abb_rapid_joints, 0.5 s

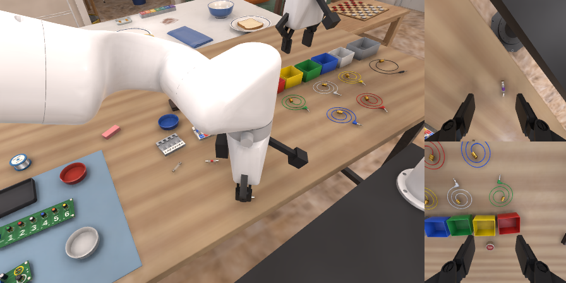R joints 11 -6 -7 124 -1 62 -170, 497 -303 165, 0 0 -100, 11 99 0, 66. L joints 132 -47 -78 145 -54 62 -41, 284 48 46, 0 0 -100, -73 68 0, 66. Camera 54 255 476, 60 -36 -71, -55 -83 -5
T_ROB_R: MoveAbsJ [11.1,-5.8,-7.5,123.6,-0.5,62.2,-170.0], vmax, fine, tool0;
T_ROB_R: g_MoveTo 66.0;
T_ROB_L: MoveAbsJ [131.9,-46.9,-78.3,144.9,-54.4,61.7,-40.7], vmax, fine, tool0;
T_ROB_L: g_MoveTo 66.1;

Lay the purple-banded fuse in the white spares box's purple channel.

T_ROB_R: MoveAbsJ [11.1,-5.8,-7.5,123.6,-0.6,62.2,-169.9], vmax, fine, tool0;
T_ROB_L: MoveAbsJ [131.6,-45.4,-79.7,148.7,-56.1,57.7,-33.1], vmax, fine, tool0;
